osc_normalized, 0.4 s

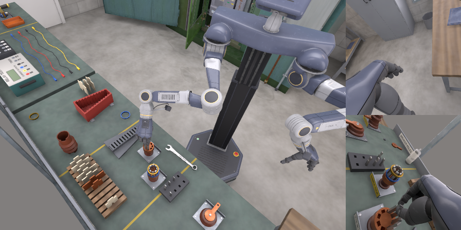R 533 -352 137, 13 3 -99, 92 36 13, 0, tips 16 37 124, 17 53 126, 6 45 63, -10 43 56, -22 41 51. L 410 308 250, 11 -5 -99, 23 -97 7, 96, tips 15 12 123, 21 -106 124, 4 -106 125, -13 -107 122, -28 -104 102. Base. Camera 1002 -67 1051, -59 -21 -78, -40 91 6

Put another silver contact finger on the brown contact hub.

[0.004, -0.001, -0.039, 0.000, 0.000, 0.000, 1.00, 0.000, 0.000, 0.000, 0.000, 0.000, 0.000, 0.000, 0.000, 0.000, 0.000, 0.000, 0.000, 0.000, 0.000, 0.000, 0.000, 0.000, 0.000, 0.000, 0.000, 0.000, -1.00, 0.000, 0.000, 0.000, 0.000, 0.000, 0.000, 0.000, 0.000, 0.000, 0.000, 0.000, 0.000, 0.000, 0.000, 0.000, 0.000, 0.000, 0.000]
